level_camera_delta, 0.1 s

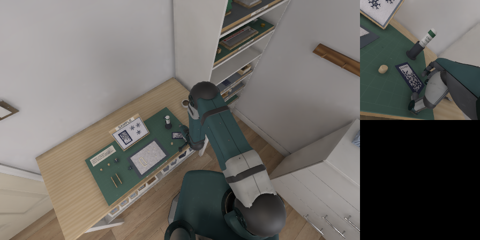R 20 945 435, -6 99 16, -35 -17 92, 33, tips 16 13 109, 16 80 110, 6 43 74. Base. Camera 971, 0 86 50, 100 0 0

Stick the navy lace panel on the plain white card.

R503501522501502500501t500500501i500500500m500500500 B500500500
